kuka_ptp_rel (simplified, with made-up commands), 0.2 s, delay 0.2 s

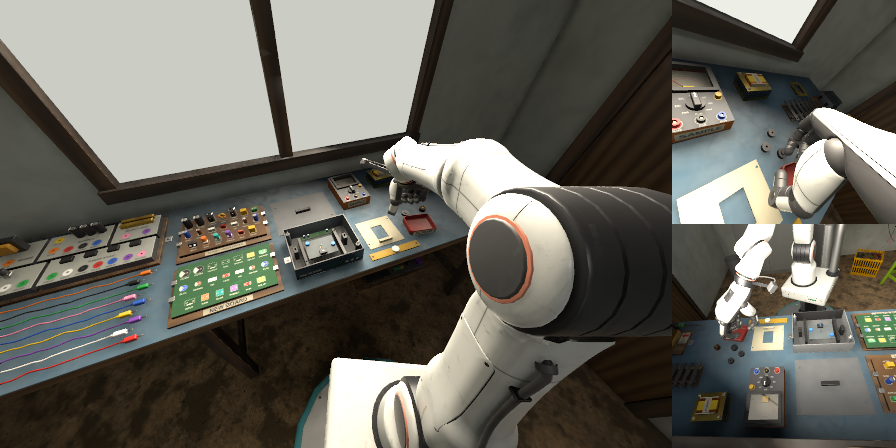R joints -4 5 110 -44 44 45, 641 -12 74, -1 1 -100, 86 -51 -1, 15, tips 24 41 155, 24 93 156, 9 62 105, -14 57 94, -30 55 85. Torso joints 338. Base. Head 4 45. Camera 22 163 606, 70 5 -71, 8 -100 0

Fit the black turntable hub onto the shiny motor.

PTP_REL {A1 1.46, A2 3.54, A3 -2.95, A4 -1.38, A5 1.41, A6 2.60}
GRIP(15.9)
